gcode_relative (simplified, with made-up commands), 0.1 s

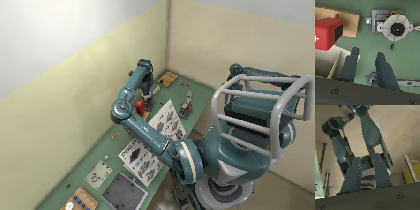R 321 -235 195, -46 18 -87, -36 -93 0, 20. L 534 244 246, 2 2 -100, 72 -69 0, 29. Base. Camera -100 368 958, 57 -18 -80, -31 -95 -1

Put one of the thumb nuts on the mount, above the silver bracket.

T2 G91 G1 X6.1 Y19.0 Z-5.3
